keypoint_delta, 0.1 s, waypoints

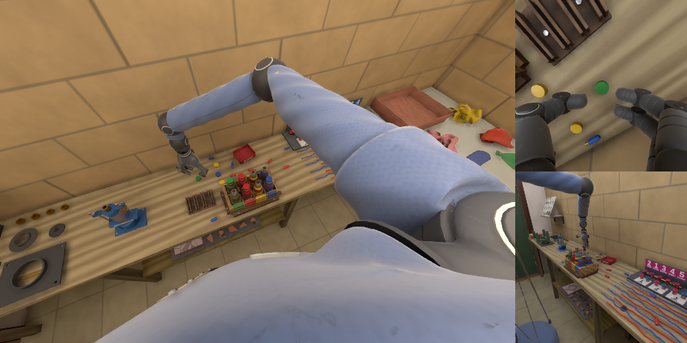R -343 858 541, 0 100 0, -96 0 30, 41, tips 0 -33 159, 15 31 160, -15 31 160. Base. Head -15 57. Camera 1743, 0 84 54, 100 0 0

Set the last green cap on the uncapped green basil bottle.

R500503500495500501504500499t500500500i500500500m500500500 B500501500 E501500
